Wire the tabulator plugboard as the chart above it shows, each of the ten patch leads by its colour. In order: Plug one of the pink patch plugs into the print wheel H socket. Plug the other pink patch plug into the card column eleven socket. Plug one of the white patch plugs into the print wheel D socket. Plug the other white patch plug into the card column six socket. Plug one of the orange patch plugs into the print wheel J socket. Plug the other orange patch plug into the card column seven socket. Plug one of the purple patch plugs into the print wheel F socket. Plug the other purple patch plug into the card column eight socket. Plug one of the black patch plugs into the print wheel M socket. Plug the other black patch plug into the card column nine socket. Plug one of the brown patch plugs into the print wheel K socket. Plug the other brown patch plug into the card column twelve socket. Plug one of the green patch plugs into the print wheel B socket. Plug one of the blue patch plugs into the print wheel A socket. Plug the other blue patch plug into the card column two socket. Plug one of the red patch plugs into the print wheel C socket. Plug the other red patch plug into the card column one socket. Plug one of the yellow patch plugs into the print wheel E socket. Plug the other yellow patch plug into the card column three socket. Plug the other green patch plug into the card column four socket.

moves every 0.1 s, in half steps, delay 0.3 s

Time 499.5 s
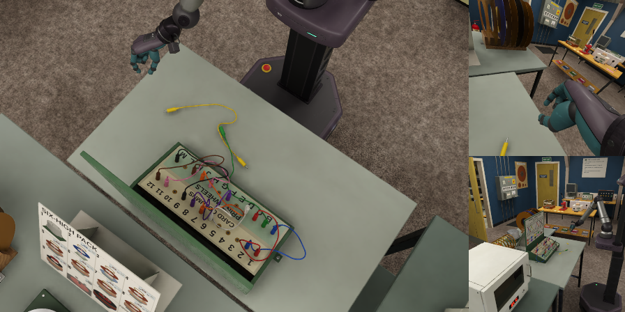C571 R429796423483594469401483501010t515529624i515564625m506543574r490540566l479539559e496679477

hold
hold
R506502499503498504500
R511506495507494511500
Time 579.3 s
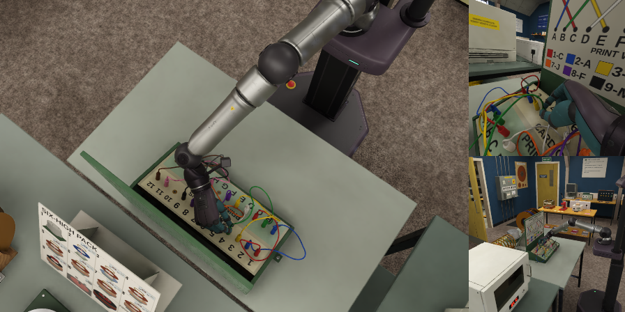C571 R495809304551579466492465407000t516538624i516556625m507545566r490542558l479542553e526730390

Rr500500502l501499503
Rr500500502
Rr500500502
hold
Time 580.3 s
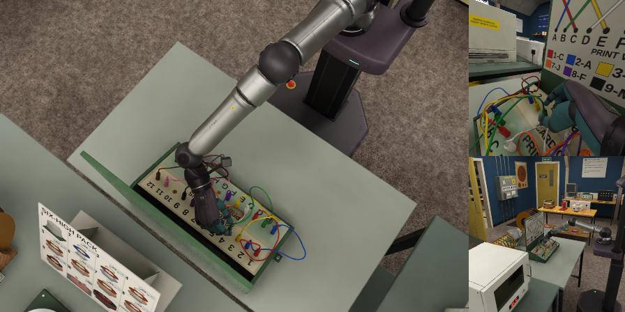C571 R495809304551579466492465407011t515529624i515565626m507544574r490541566l479539559e526729390

R480408574504514503500t500471500i500529500
R477400598508524503500
R472408619512536504500t500489499i500509499
R470420633514546504500i500504500
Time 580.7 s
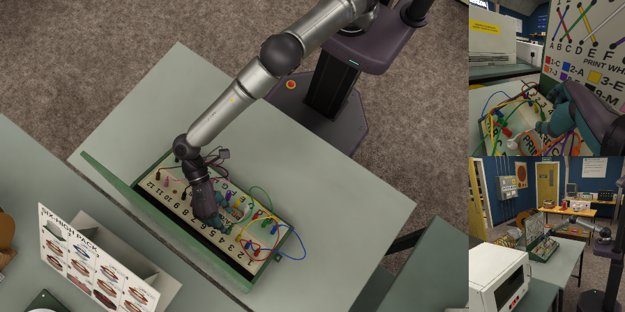C571 R493799311550579465489466407050t515503625i514593626m507544574r490541566l479539559e528718393

R467438643516552502500
R464450649516554500500
R461464654518554500500
R457474656518552498500
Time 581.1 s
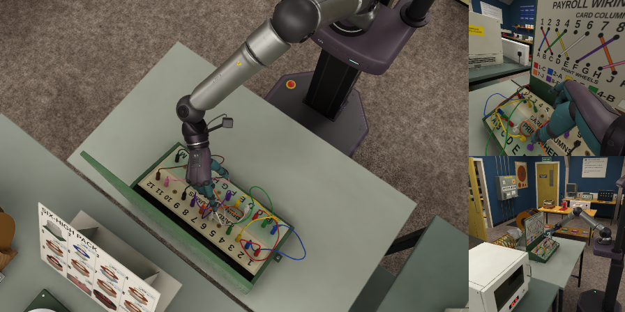C571 R487785331539583460468472410065t515492624i515601625m507544574r490541566l479539559e535694402

R455486657516552498500
R453498657517550496500
R453510653515546496500
R454520643513538496500
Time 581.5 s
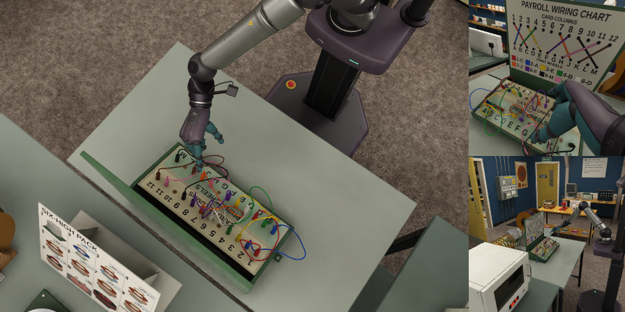C571 R480780356527587458442480421065t515492624i515600625m507544574r490541566l479539559e541681412

R461530622508528497500
R469538597506520499500
R479536564
R489532537
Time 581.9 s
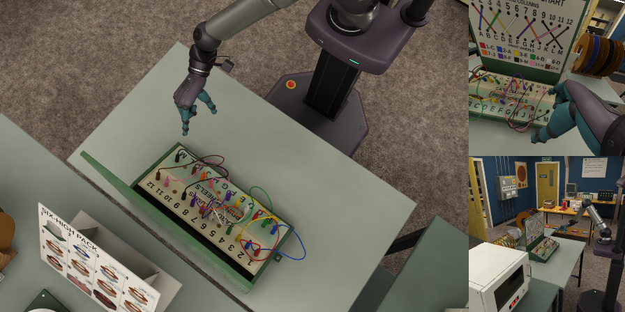C571 R472783379519589458424486436065t515492624i515600625m507544574r490541566l479539559e541678418

hold
R501510506
R502502502
hold
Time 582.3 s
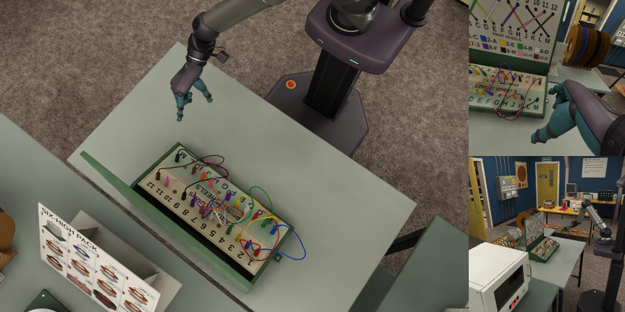C571 R469788387517590459421488440065t515492624i515600625m507544574r490541566l479539559e537680419

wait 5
R504500501
hold
hold
hold
hold
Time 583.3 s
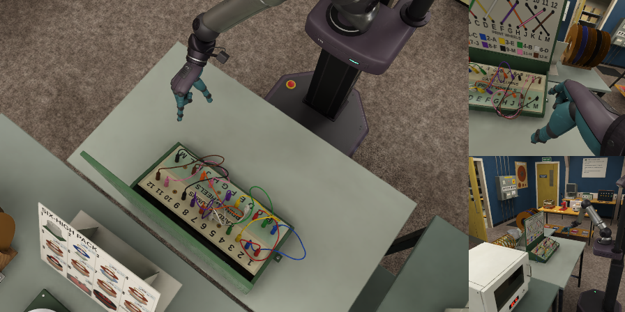C571 R469789387517590459421488439065t515492624i515600625m507544574r490541566l479539559e537681418

R500498502
hold
hold
hold
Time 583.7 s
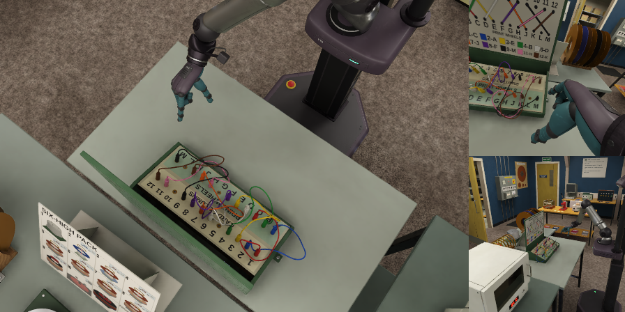C571 R469789387517590459421488439065t515492624i515600625m507544574r490541566l479539559e537681418

hold
hold
hold
hold
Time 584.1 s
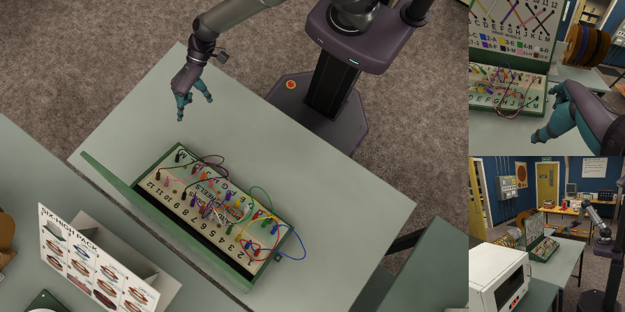C571 R469789387517590459421488439065t515492624i515600625m507544574r490541566l479539559e536681418

done
